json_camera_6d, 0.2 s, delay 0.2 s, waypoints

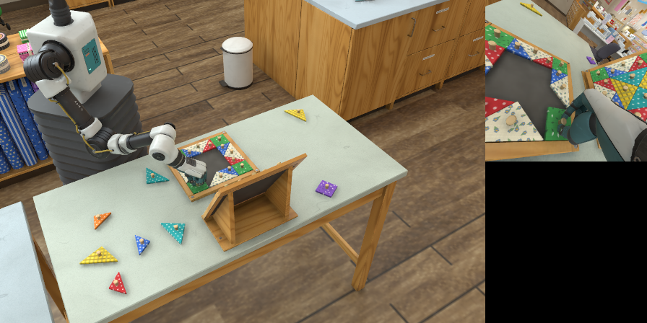R -167 79 1616, 2 73 68, 99 -9 6, 2, tips 15 34 124, 16 58 126, 6 44 66, -10 41 59, -22 40 54. Base. Camera 1182, -2 -74 -68
{"arm": {"position": [-0.167, 0.079, 1.616], "rotation": [-0.106, -0.673, 0.732, 0.994, -0.090, 0.062], "gripper": 0.002, "thumb": [0.015, 0.034, 0.124], "index": [0.016, 0.058, 0.126], "middle": [0.006, 0.044, 0.066], "ring": [-0.010, 0.041, 0.059], "little": [-0.022, 0.040, 0.054]}, "base": [0.000, 0.000, 0.000]}

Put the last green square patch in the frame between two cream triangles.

{"arm": {"position": [-0.167, 0.081, 1.617], "rotation": [-0.106, -0.673, 0.732, 0.994, -0.089, 0.062], "gripper": 0.000, "thumb": [0.016, 0.039, 0.123], "index": [0.017, 0.051, 0.124], "middle": [0.006, 0.044, 0.066], "ring": [-0.010, 0.041, 0.059], "little": [-0.021, 0.040, 0.053]}, "base": [0.000, 0.000, 0.000]}
